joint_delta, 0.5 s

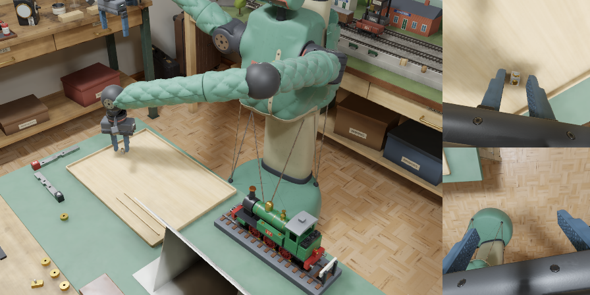R joints -5 119 29 115 -55 96 -144, 559 -450 330, 0 0 -100, 0 -100 0, 110. L joints 109 5 -112 78 -67 75 97, 821 -182 34, 0 0 -100, 51 -86 0, 30. Torso joints 466. Base. Camera 1679 924 1047, -64 -49 -60, -61 79 1

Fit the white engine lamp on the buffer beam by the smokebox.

R501500500500500500500500 L497500498502497496502470 B500500500
